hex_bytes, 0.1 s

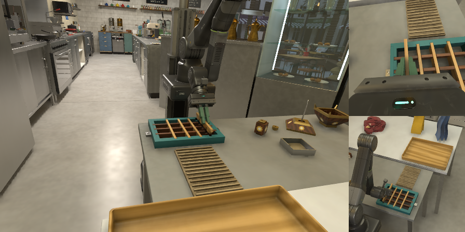R 152 353 787, 17 72 -67, -97 1 -23, 9. Base. Camera 396, 2 39 92, 100 -6 0

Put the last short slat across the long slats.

7EB8028038087EA7F2FFC800800800
